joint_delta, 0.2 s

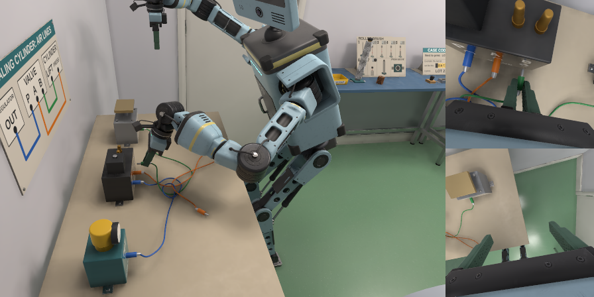R joints 145 28 -95 72 -68 107 -133, 550 -190 340, 0 -1 -100, 0 -100 1, 110. L joints 81 43 -51 100 50 -88 43, 604 271 59, 42 -1 -91, 0 -100 1, 11. Torso joints 417. Base. Camera 536 1170 715, -18 -81 -56, -98 18 6

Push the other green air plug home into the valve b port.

L507489498478497505490489 B500500500
